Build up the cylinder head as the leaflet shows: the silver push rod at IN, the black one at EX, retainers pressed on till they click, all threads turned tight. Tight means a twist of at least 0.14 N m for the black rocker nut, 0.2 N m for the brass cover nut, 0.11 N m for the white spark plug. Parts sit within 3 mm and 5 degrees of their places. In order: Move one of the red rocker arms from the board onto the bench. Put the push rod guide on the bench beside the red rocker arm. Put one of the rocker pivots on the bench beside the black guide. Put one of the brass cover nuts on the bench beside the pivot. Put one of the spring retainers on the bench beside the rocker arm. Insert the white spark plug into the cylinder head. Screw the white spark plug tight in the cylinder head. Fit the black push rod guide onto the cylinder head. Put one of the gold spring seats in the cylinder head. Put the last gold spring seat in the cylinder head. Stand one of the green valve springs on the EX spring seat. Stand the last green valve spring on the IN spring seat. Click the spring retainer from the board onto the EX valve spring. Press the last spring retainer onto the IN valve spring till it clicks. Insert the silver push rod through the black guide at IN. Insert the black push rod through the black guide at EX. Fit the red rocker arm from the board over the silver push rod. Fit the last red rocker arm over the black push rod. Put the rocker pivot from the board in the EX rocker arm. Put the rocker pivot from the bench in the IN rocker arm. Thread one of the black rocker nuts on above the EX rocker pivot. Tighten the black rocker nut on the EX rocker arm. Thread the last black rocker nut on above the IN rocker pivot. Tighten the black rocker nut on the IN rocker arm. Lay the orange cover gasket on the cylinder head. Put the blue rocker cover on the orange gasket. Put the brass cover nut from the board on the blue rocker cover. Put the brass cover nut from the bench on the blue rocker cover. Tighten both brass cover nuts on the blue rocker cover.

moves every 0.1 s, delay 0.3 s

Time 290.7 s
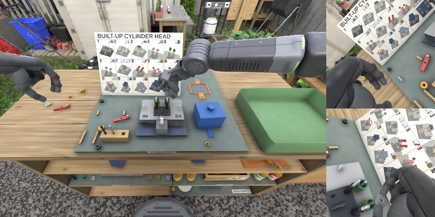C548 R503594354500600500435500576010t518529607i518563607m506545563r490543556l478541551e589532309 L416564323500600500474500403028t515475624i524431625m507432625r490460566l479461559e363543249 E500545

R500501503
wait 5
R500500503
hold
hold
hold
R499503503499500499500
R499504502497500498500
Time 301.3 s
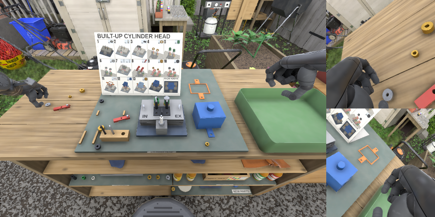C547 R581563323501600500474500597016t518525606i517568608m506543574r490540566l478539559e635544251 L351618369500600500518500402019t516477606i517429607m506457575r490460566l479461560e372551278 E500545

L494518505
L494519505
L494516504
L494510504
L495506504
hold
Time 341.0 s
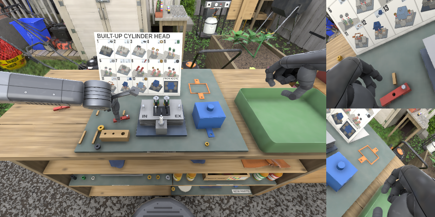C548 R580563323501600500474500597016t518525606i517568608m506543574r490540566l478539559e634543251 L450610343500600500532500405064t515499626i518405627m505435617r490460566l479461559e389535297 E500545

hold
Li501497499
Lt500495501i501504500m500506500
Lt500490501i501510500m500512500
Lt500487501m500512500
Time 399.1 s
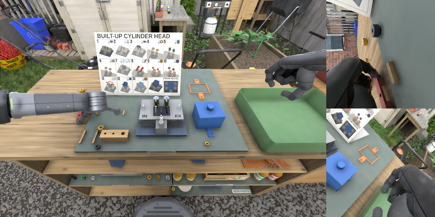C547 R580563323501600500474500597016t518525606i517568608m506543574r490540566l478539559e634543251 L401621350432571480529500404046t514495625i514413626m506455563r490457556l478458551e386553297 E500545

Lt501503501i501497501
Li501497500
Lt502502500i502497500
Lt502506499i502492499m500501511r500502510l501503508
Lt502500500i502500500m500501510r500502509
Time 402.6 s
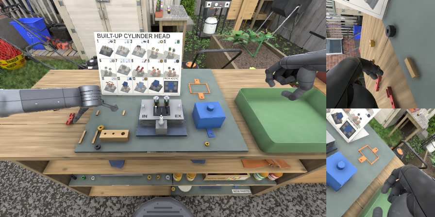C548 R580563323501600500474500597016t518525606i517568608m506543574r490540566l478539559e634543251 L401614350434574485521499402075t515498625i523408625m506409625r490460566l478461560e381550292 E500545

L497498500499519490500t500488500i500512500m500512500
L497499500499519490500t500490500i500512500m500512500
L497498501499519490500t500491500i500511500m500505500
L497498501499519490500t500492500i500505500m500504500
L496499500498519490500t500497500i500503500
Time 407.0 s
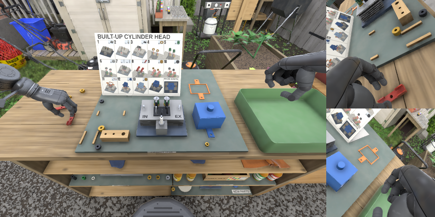C547 R580564324501600500474500597016t518525606i517568608m506543574r490540566l478539559e635543251 L392613346500600500402500478027t515474624i523432626m506432625r490460566l479461560e370553275 E500545

Lt500509502i499489502m499508494
Lt500519502i497477502m499519478
Lt500530500i494470499m499521463
Lt501525498i495475497m499512461
Lt500519496m501505474
Li498494498m501502491
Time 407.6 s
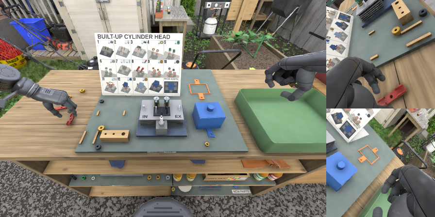C547 R580564324501600500474500597016t518525606i517568608m506543574r490540566l478539559e635543251 L392613346500600500402500478041t515488627i522414628m506448610r490460566l479461560e370552275 E500545

Li498497499m501501495
Li498498499
hold
hold
hold
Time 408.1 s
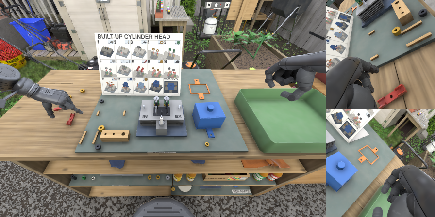C547 R580564324501600500474500597016t518525606i517568608m506543574r490540566l478539559e635543251 L392613346500600500402500478071t515512623i516395624m506456576r490460566l479461560e370552275 E500545

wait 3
L498502502501500500500t500490502i499504501
L498502501502500501500t500485502i499509501
L498501500505500501500t500484501i500512500
L498500499508500501500t500488500i500507499
L498499498511500502500t500489500i500504498
L499499497512501503500t500487500i500506499
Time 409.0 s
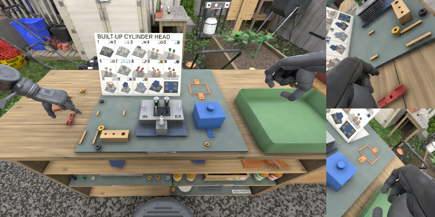C547 R580564324501600500474500597016t518525606i517568608m506543574r490540566l478539559e635543251 L392613345499600502402500478059t515504624i515403626m506456575r490460566l479461560e369552274 E500545

L499499497512501503500t500487500i500511500
L499499497513500502500t500490500i500513500
L499500497513500502500t500492500i500512500
L499500497512500502500t500499500i500511500
L499500497512500502500t500498500i500505500
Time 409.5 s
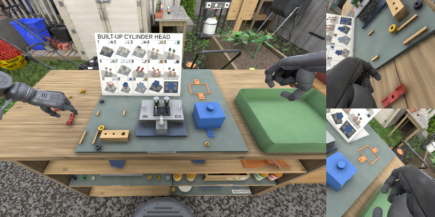C547 R580564324501600500474500597016t518525606i517568608m506543574r490540566l478539559e635543251 L392612344495598521402500479032t515483625i515416625m506456575r490460566l479461560e365553263 E500545

L499500497513500502500t500501500i500501500
L499500497513500503500t501494499i501505499m500500499r500500499l500500499
L499500497512500503500t500498500i500502500m500501500
L499501497512501502500t500495499i500505499m500500499
L499501497512501502500t500501500i500499500m500500501e500508456
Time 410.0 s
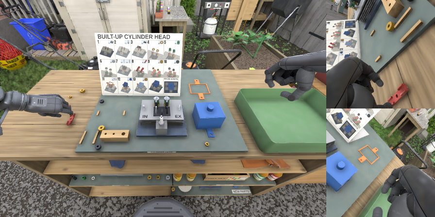C547 R580564324501600500474500597016t518525606i517568608m506543574r490540566l478539559e635543251 L393610342491590544402500479019t515477625i515429625m506456574r490460566l479461560e362554251 E500545

L499501496512500502500i500499500
L499501497513500502500m500500501
L499500497513500502500
L499502497512500502500
L499505497511500502500
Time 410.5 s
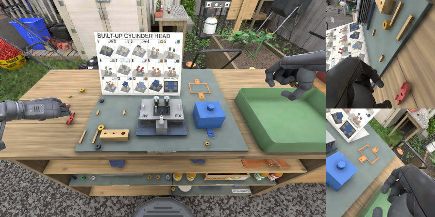C548 R581563323501600500474500597016t518525606i517568608m506543574r490540566l478539559e635543251 L393608340486575565402500479015t515475624i516431625m506457575r490460566l478461559e361556237 E500545

Re504510486 L499508499510500502500e504511464
L499512500507500501500
L499516501504501501500
L498515501501501500500
L498512502
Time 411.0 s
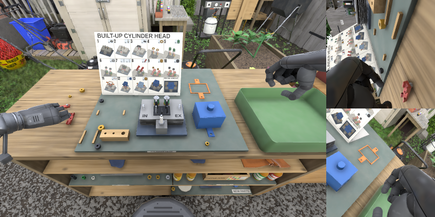C547 R580563324501600500474500597016t518525606i517568608m506543574r490540566l478539559e635543252 L393608339483559579402500479016t515475624i516431625m506457575r490460566l478461559e361559231 E500545

hold
hold
hold
hold
L499504502
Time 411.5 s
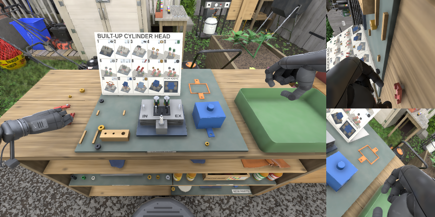C547 R580563324501600500474500597016t518525606i517568608m506543574r490540566l478539559e635543252 L393613338483558580402500480016t515475624i516431625m506457575r490460566l478461559e361559232 E500545

L499505502
hold
L499504502
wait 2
L499508502
L499514503
L499519504
L500521504
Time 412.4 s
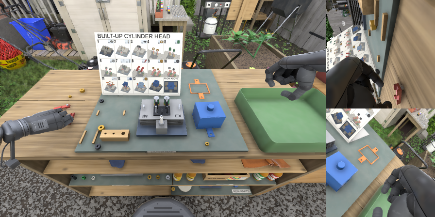C547 R580563324501600500474500597016t518525606i517568608m506543574r490540566l478539559e635543252 L393613338483558580402500480016t515475624i516431625m506457575r490460566l478461559e361559232 E500545

L500518503
L500514503
hold
hold
L500506503499500499500
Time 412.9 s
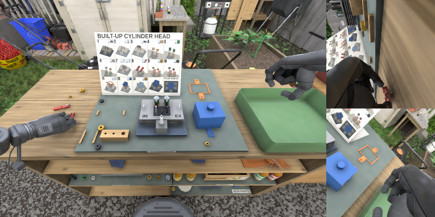C547 R580563324501600500474500597016t518525606i517568608m506543574r490540566l478539559e635543252 L393620339483558580402499480016t515475624i516431625m506457575r490460566l478461559e361560234 E500545

Lt500495500i500503500
hold
Li500503500
Lt500496500i500503500
Li500503500
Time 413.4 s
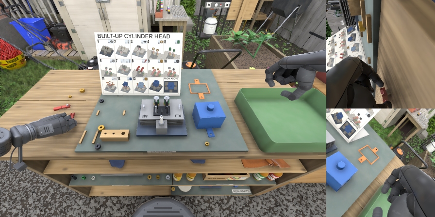C547 R580563324501600500474500597016t518525606i517568608m506543574r490540566l478539559e635543252 L393620339483558579402499479013t515473624i516432625m506457575r490460566l478461559e361560234 E500545

Lt500497500i500503500
Lt500496500i500504500
hold
Lt500499500i500504500
Lt500497499i500503499m500500499
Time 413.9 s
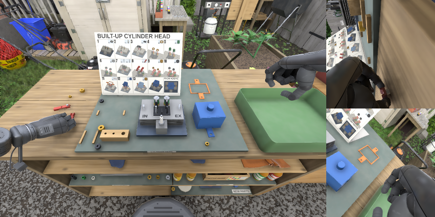C547 R580563324501600500474500597016t518525606i517568608m506543574r490540566l478539559e635543252 L393620339483558579402499479006t515468624i516437625m506457575r490460566l478461559e361560234 E500545

Lt501491497i501509497m500500497r500500498l501499498
L499506504t501485495i502513495r500500497
Lt501485495i502513495m500500497r500500497l501499497
Lt501485495i502514495m500500497r500500497
L500506503m500500497r500500497l500500498
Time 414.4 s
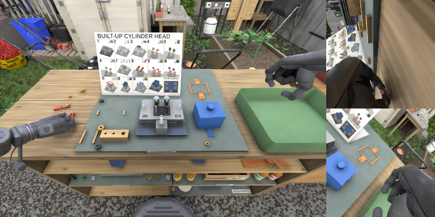C547 R580563324501600500474500597016t518525606i517568608m506543574r490540566l478539559e635543252 L393620339483558579402499479003t515466624i516439625m506456573r490460564l479461558e361560235 E500545

Lm500500497r500500497l500500498
Lm500500497r500500497l500500498
hold
Lm500500497r500499498l500499498
L500505503
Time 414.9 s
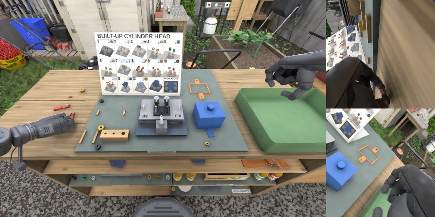C547 R580563324501600500474500597016t518525606i517568608m506543574r490540566l478539559e635543252 L393620339483558579402499479002t515465624i516440625m507456568r490460560l479460554e361560235 E500545

Lm500500497r500499498l500499498
hold
hold
L499502503499500499500m500499499r499499499
L498497503496500498500
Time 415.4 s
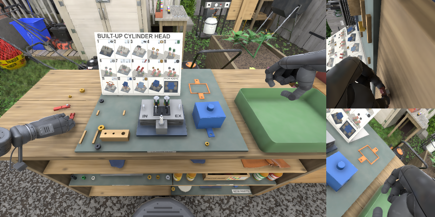C547 R580563324501600500474500597016t518525606i517568608m506543574r490540566l478539559e635543252 L394620339483558579402499479002t515465624i516440625m507456564r490459557l478459551e361560235 E500545

L498491503489500497500
L498488503482499495500
L497487504477495494500
L495486505475491493500
L496488505476486492500
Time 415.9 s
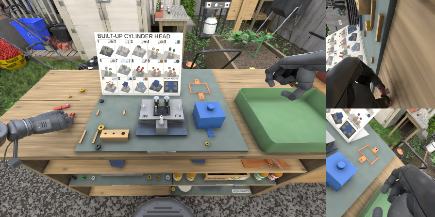C547 R580563324501600500474500597016t518525606i517568608m506543574r490540566l478539559e635543252 L394617339485567573402500479003t515465624i516440625m507455563r490458556l478459551e361558236 E500545

L497489506478481491500
L497490506479479490500
L496491505480478489500
L495493505481478488500
L495494505482479486500
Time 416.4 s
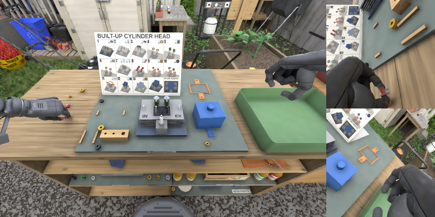C547 R580563324501600500474500597016t518525606i517568608m506543574r490540566l478539559e635543251 L393610339485594531411501454003t515465624i516440625m507455563r490458556l478459551e361555247 E500545

L495495505483478484500
L494497504485478484500
L493499503486479483500
L493500503487479481500
L493502502489479480500
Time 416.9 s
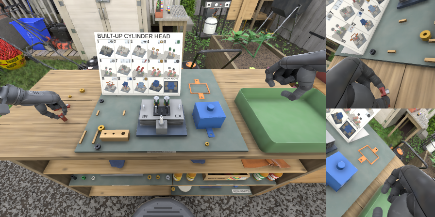C547 R580563324501600500474500597016t518525606i517568608m506543574r490540566l478539559e635543251 L392606339505600497437501423003t515465624i516440625m507455563r490458556l478459551e362554253 E500545

L493503501490479480500
L492503500492478479500
L492504500494478478500
L492505499496479478500
L493505499497479478500
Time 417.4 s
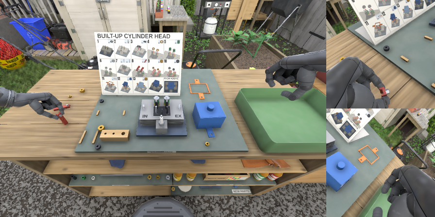C547 R580563323501600500474500597016t518525606i517568608m506543574r490540566l478539559e635543251 L390606338544589487472500404003t515465624i516440625m507455563r490458556l478459551e362555251 E500545

L494505499499478477500
L495505498501479478500
Re504510486 L495505498502483483500e500504459
L496505499502487487500e501505463
Re504510487 L497505500502490489500e502511464
